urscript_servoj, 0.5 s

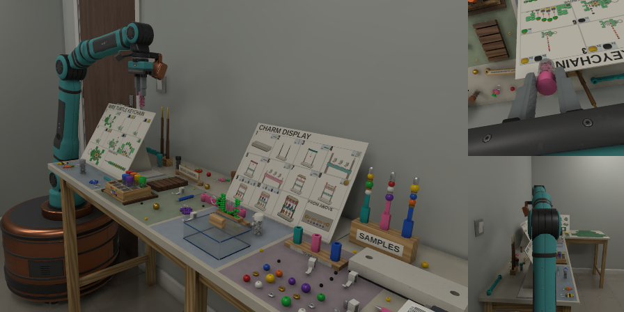R joints 1 7 73 0 100 -85, 710 -7 1141, -1 1 -100, -99 11 1, 24. Base. Camera 1850 -911 1233, -57 79 -23, 80 60 5
servoj([0.0138, 0.1186, 1.2720, 0.0069, 1.7528, -1.4767])
rq_move(199)
set_base([0.000, 0.000, 0.0000])

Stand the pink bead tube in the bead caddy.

servoj([0.1405, 0.2857, 1.2105, -0.0004, 1.6414, -1.9521])
rq_move(255)
set_base([0.000, 0.000, -0.0003])
